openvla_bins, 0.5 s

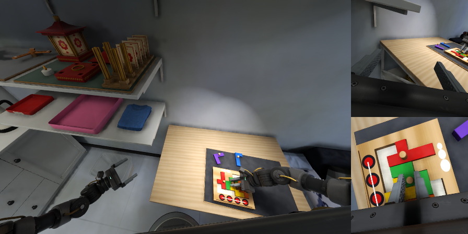R 358 413 757, -50 50 70, 25 -70 67, 19. L -269 299 718, 75 -42 51, 66 56 -50, 110. Base. Camera 882, 0 -70 -72

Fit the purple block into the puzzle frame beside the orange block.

129 72 132 132 129 150 75 128 128 128 128 128 128 255 128 128 128
